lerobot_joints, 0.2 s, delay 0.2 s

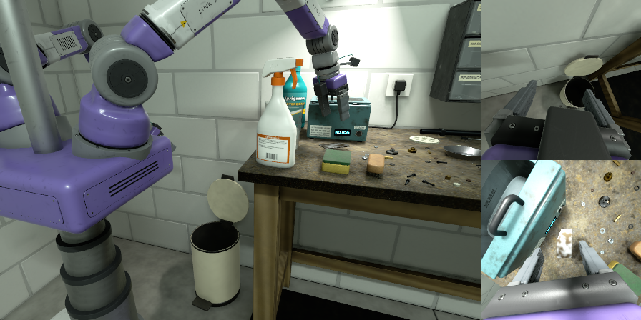R joints 41 32 5 78 -32 40 -154, 469 -578 1006, 23 -25 -94, -73 -68 0, 70. L joints 2 64 -12 100 -30 -25 -1, 585 138 805, 62 -27 -74, -39 -92 0, 93. Torso joints 271. Camera -404 -553 1160, 89 30 -35, 31 -95 -1
{"right_j1.pos": 41.2, "right_j2.pos": 32.3, "right_j3.pos": 4.8, "right_j4.pos": 78.4, "right_j5.pos": -31.7, "right_j6.pos": 40.2, "right_j7.pos": -154.0, "right_grip.pos": 74, "left_j1.pos": 2.3, "left_j2.pos": 64.1, "left_j3.pos": -11.6, "left_j4.pos": 99.6, "left_j5.pos": -30.4, "left_j6.pos": -25.3, "left_j7.pos": -1.5, "left_grip.pos": 99, "t1.pos": 271.2}

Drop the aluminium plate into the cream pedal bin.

{"right_j1.pos": 42.1, "right_j2.pos": 38.5, "right_j3.pos": 3.4, "right_j4.pos": 77.6, "right_j5.pos": -33.3, "right_j6.pos": 34.5, "right_j7.pos": -152.6, "right_grip.pos": 74, "left_j1.pos": 2.2, "left_j2.pos": 64.1, "left_j3.pos": -11.6, "left_j4.pos": 99.6, "left_j5.pos": -30.4, "left_j6.pos": -25.3, "left_j7.pos": -1.5, "left_grip.pos": 99, "t1.pos": 271.2}
